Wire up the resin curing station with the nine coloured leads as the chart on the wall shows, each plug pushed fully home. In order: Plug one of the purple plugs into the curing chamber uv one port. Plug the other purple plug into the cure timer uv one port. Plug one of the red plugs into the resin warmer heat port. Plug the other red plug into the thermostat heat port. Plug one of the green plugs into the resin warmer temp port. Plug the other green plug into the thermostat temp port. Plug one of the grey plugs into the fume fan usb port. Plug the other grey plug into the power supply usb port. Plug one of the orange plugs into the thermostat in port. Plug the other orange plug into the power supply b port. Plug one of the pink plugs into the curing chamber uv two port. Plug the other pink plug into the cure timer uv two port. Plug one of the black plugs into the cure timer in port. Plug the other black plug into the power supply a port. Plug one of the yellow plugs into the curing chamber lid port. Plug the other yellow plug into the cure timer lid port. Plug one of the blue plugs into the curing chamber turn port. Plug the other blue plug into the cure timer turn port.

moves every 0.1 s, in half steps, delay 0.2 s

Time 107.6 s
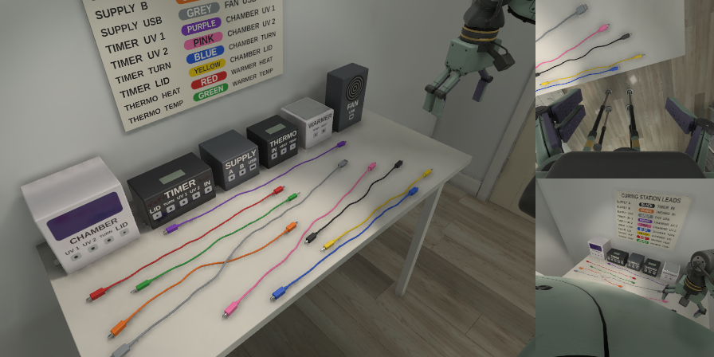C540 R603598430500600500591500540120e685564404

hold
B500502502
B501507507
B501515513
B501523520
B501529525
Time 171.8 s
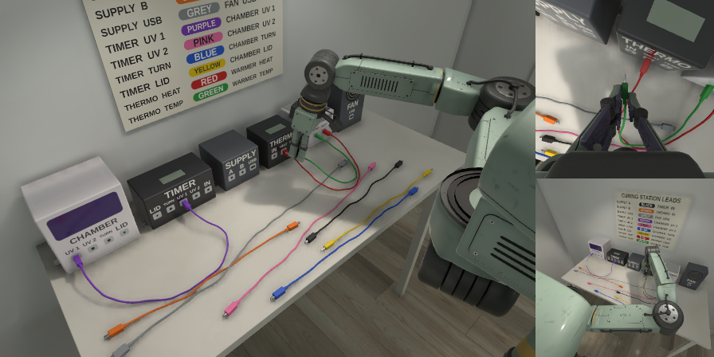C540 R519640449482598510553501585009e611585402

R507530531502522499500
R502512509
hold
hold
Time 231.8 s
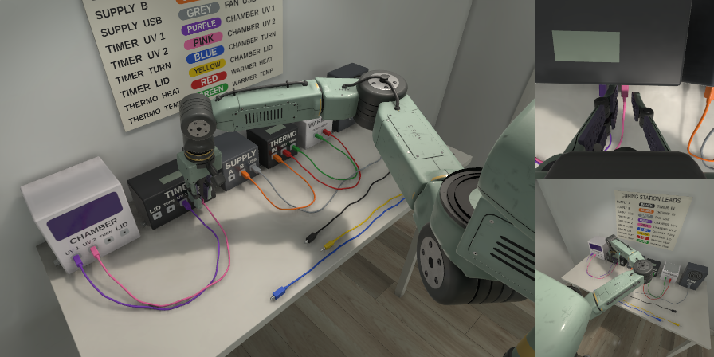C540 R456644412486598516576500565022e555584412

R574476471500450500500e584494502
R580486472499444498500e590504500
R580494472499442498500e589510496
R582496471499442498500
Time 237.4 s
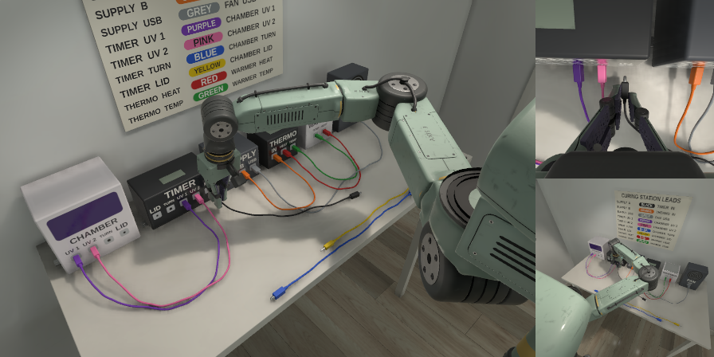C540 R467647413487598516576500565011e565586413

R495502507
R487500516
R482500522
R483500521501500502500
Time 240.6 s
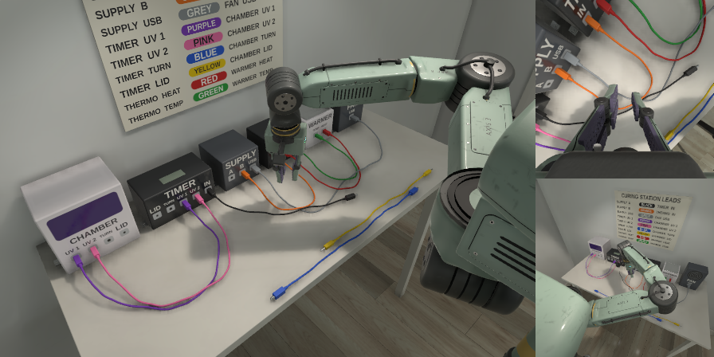C540 R513636421506598520595500470022e597574406

R593500508499560498500e560486463
R597502509502560499500e562490458
R601502511500560500500e563494454
R597502509499550498500
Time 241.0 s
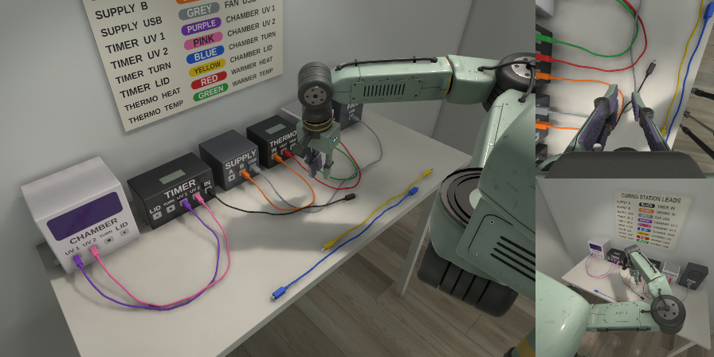C540 R533636423514598515573500432022e612573398

R586504508499536498500
R561504505499522498500
R530502502
R506500501502502499500
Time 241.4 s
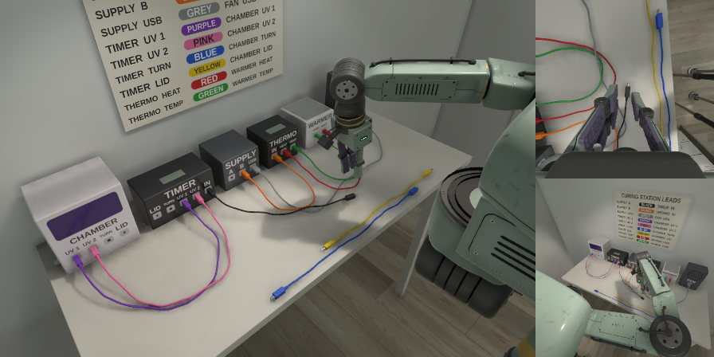C540 R552636425518598510547500412022e625572389

hold
hold
R508500501500508500500
R514500502500514500500
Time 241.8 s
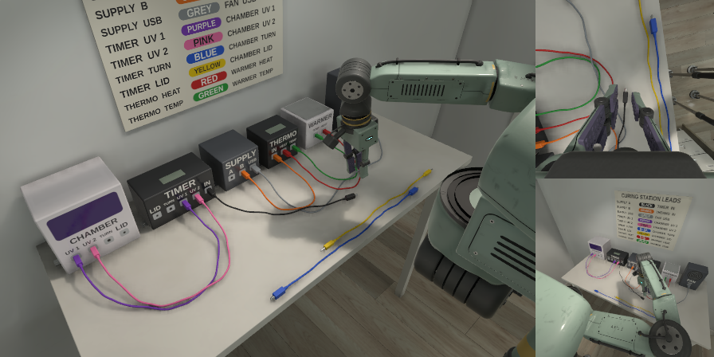C540 R554636425519598510545500411022e627573387

R511500501
hold
hold
hold
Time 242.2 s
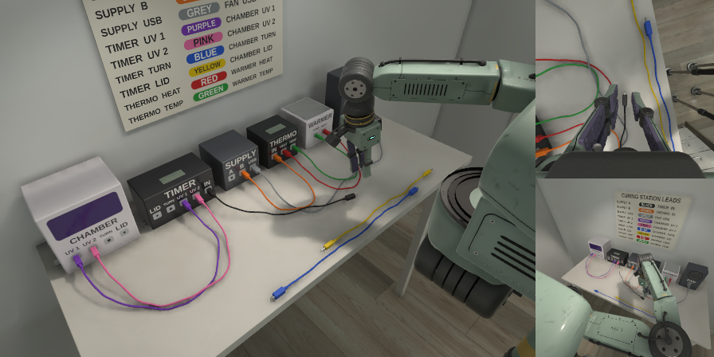C540 R556636425519598508539500408022e628573386

R484522492
R468546485
R461558483e471518531
R462558484e472518530
R476550489e483522521
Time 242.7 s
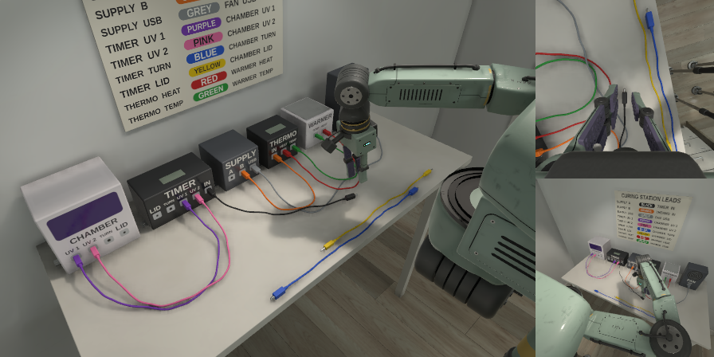C540 R553641424519598508539500408022e626575388

R488544494e494524512
R496536498e498518507
R500526500
R500512500
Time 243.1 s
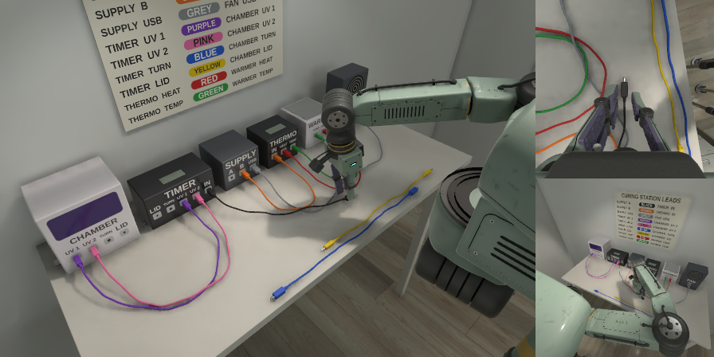C540 R548652422520598508539500408022e622579393

hold
hold
R500506500497498500478
hold
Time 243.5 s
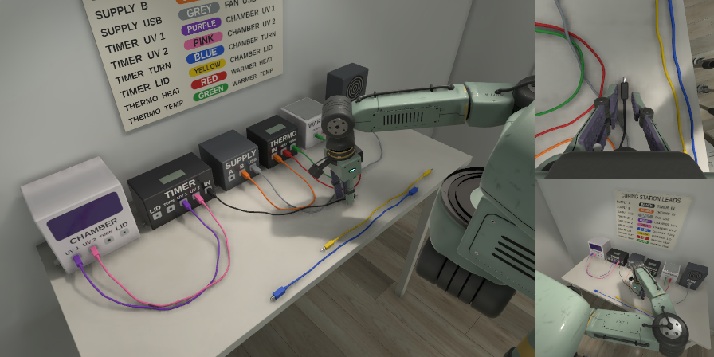C540 R547655422519598509539501408022e622580394

R500504500499500498500
hold
hold
hold
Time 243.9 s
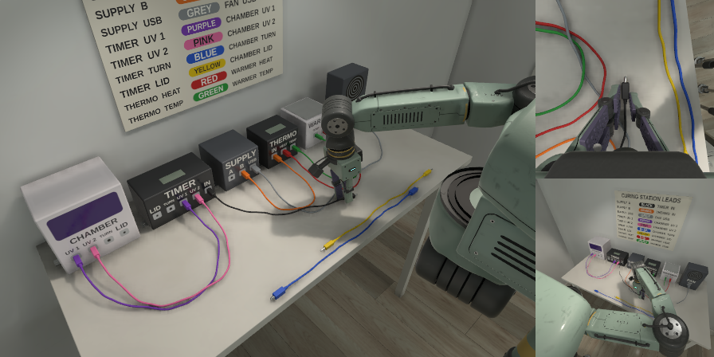C540 R547655422519598508540500408012e622581394

hold
hold
R500498497
R493470498499494498500
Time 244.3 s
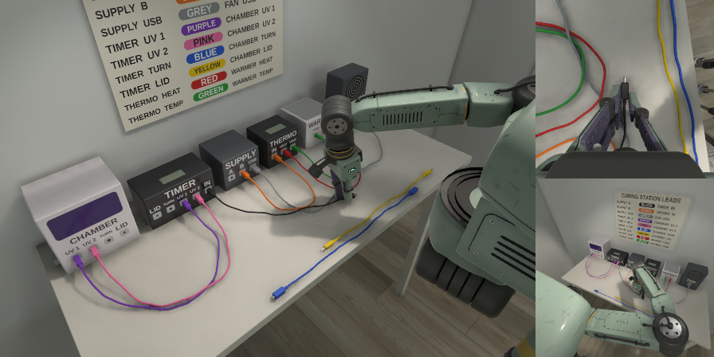C540 R547655422519598509539500408011e622581394

R481440502500484500500
R458434502500464500500
R433444502500446500500e461474521
R423460503500438500500e450482527
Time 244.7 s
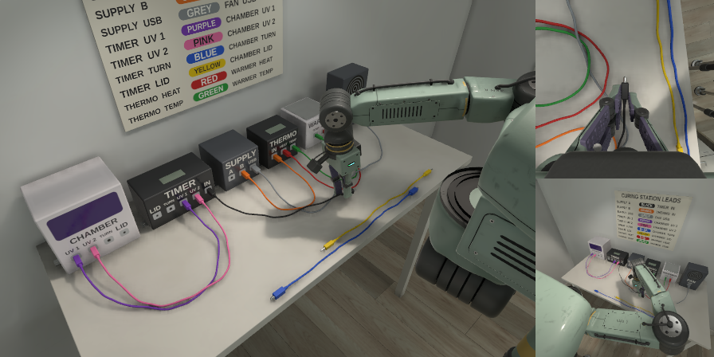C540 R545649422519598509544500410011e621578394

R420472502500436500500e451492529
R423484503500436500500e451502529
R421490504500436500500e453506527
R422494501498436501500e454512526
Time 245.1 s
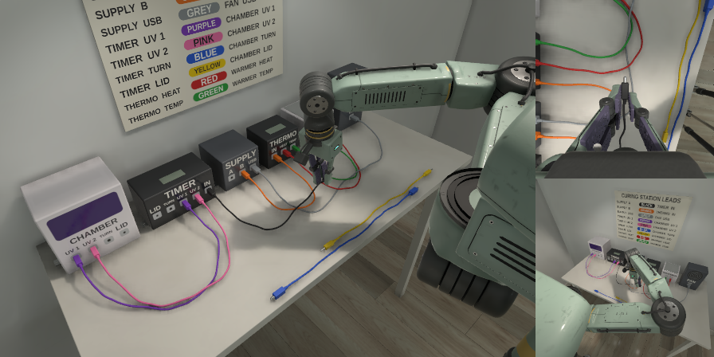C540 R530640422514598516578499437011e611574399

R423496503500436503500e459512522
R423498503501434502500
R423502503501436502500
R422506501500436500500
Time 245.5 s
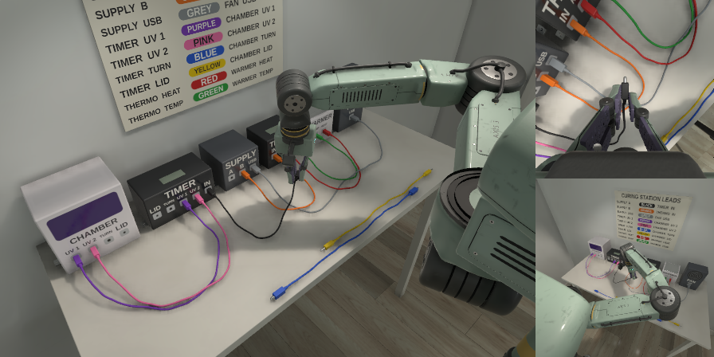C540 R514638423505598520598499480011e601576405

R424510502500436500500e454520519
R421516504501434502500e453520517
R424524504501436502500e451524516
R435534508500448503500e457530514
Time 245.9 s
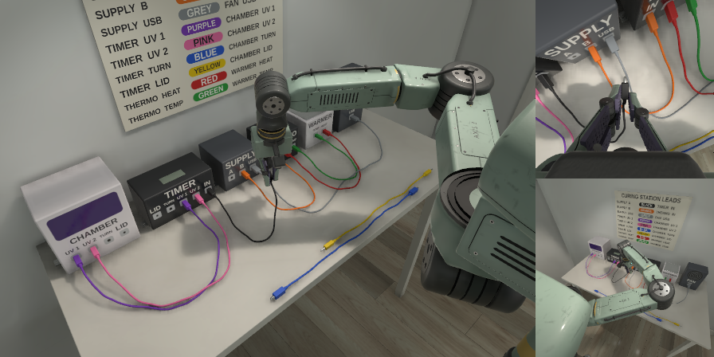C540 R497639423495598520596499527011e590580409

R446540512501462502500
R469530509500478500500
hold
R501500502
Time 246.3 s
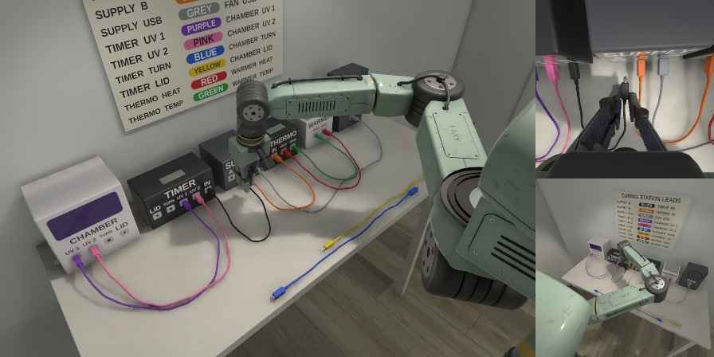C540 R483646425488598516579500562011e581586412

hold
R498500501
R490498510501500502500
R483498521
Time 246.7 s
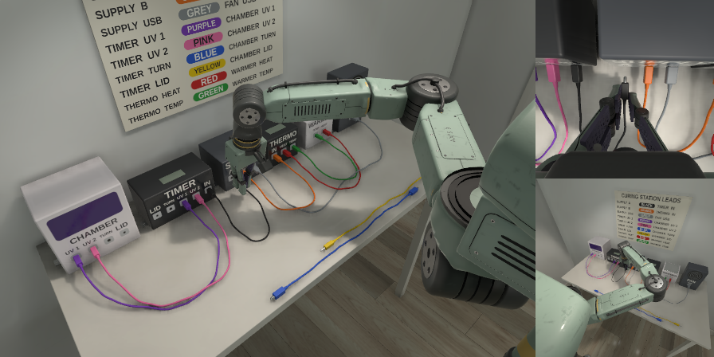C540 R481647425487598516576500565011e580587413

R482498522
R484500518
R487500518501500502500
R485502520502500503500
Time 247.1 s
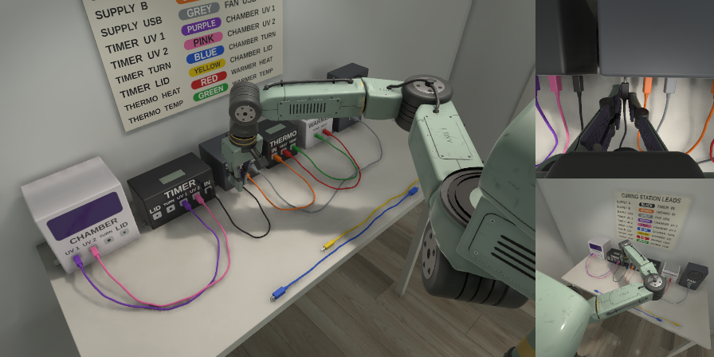C540 R478647428487598516576500565011e577587413

R487502518
hold
R497500505
R502500499501502502500
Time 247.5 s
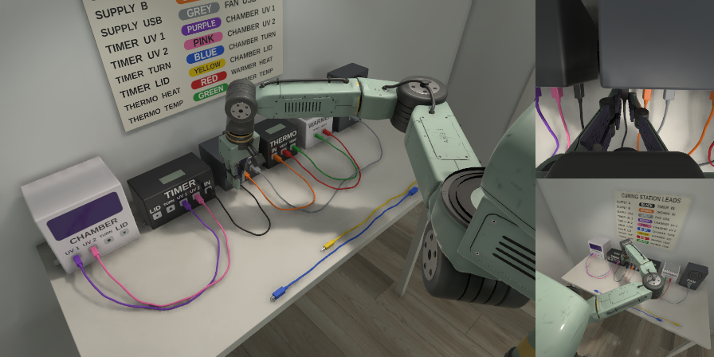C540 R477647430487598515576500565011e575588413

R503500498
hold
hold
R502500499500500500511
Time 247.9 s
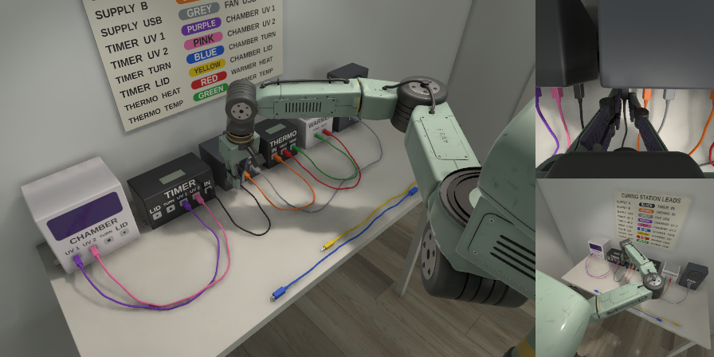C540 R477647430487598516576500565011e576588413

hold
hold
hold
hold
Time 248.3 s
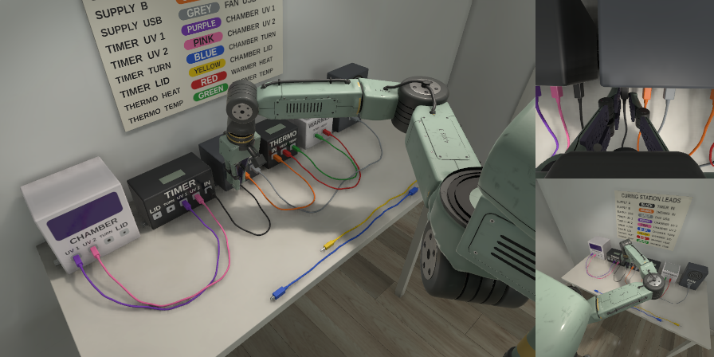C540 R477647430486598516576500565016e576588413

hold
R500490497e499488498
R502470496e498476497
R514460486500490500500
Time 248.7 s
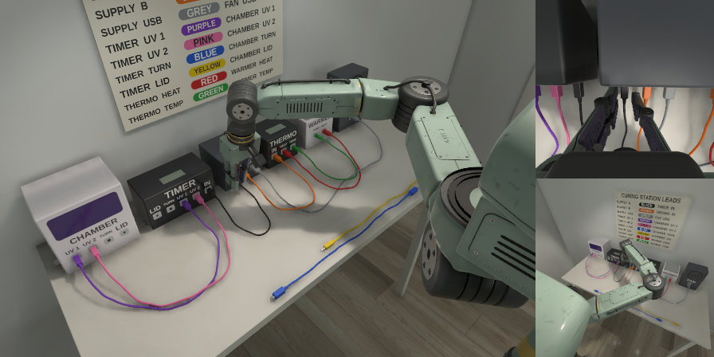C540 R477647430486598516576500565022e576588413

R538462467500472500500
R557470452500456500500
R563480444500448500500e577504484
R565492443500444500500e579506480
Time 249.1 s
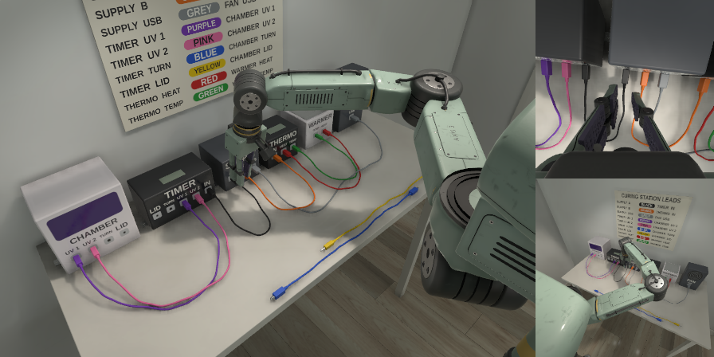C540 R483639425484598514567500574022e581584412

R566496442499442498500
R568498444499442498500
R568502444499440498500
R565504443499442498500e563524473
